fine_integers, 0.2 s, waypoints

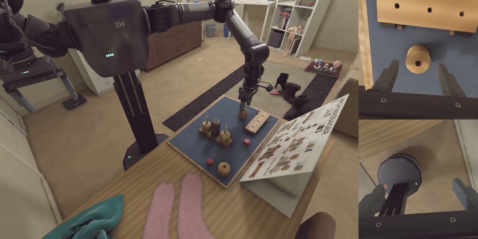R 368 -248 397, 0 0 -100, 0 -100 0, 110. L 408 515 80, 0 0 -100, 35 -94 0, 62. Base. Camera 901 -57 662, -68 26 -68, 43 90 -9
36769,-24794,39704,-31412,8,25,11000,40811,51504,7972,30884,5610,-15,6208,0,0,0

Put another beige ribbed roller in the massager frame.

36718,-24860,39706,-31403,7,10,11000,40811,51504,5172,30926,5839,2,6207,-31,34,4
